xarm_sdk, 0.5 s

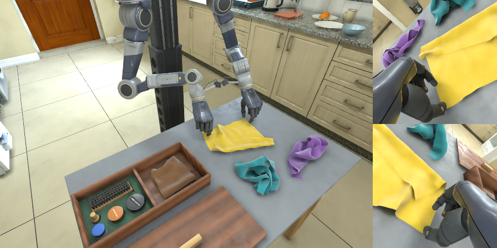R 408 -91 29, 2 -1 -100, 97 -24 2, 21, tips 15 22 124, 15 72 125, 7 44 74, -10 40 66, -21 39 60. L 446 123 29, 3 -1 -100, -99 14 -3, 20, tips 15 -22 124, 15 -72 125, 7 -44 74, -10 -40 66, -21 -39 60. Base. Camera 954 -519 654, -65 39 -65, 53 85 -3
right.set_servo_cartesian([408.0, -91.0, 29.1, 178.7, 0.1, 76.0])
right.set_gripper_position(182)
right.move_thumb(15.0, 22.2, 124.1)
right.move_index(15.0, 71.8, 125.4)
right.move_middle(6.6, 43.8, 74.0)
right.move_ring(-9.6, 40.2, 66.2)
right.move_little(-21.2, 39.2, 59.9)
left.set_servo_cartesian([446.0, 123.4, 28.8, -178.4, -0.2, -98.2])
left.set_gripper_position(181)
left.move_thumb(14.9, -22.2, 124.4)
left.move_index(15.0, -71.5, 125.2)
left.move_middle(6.7, -43.7, 74.2)
left.move_ring(-9.7, -40.1, 65.8)
left.move_little(-21.3, -39.1, 59.8)
base.move(0.0, 0.0, 0.0)

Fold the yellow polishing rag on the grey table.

right.set_servo_cartesian([410.6, -91.9, 16.3, 178.7, 0.1, 75.9])
right.set_gripper_position(185)
right.move_thumb(14.9, 22.0, 124.2)
right.move_index(14.7, 71.7, 125.4)
right.move_middle(6.6, 44.0, 74.1)
right.move_ring(-9.6, 40.2, 65.9)
right.move_little(-21.1, 39.2, 59.2)
left.set_servo_cartesian([448.2, 123.2, 16.9, -178.4, -0.2, -98.2])
left.set_gripper_position(179)
left.move_thumb(14.8, -22.0, 124.4)
left.move_index(14.9, -71.8, 125.3)
left.move_middle(6.7, -43.3, 73.6)
left.move_ring(-9.8, -40.2, 65.8)
left.move_little(-21.2, -39.2, 59.2)
base.move(0.1, 0.2, 0.0)
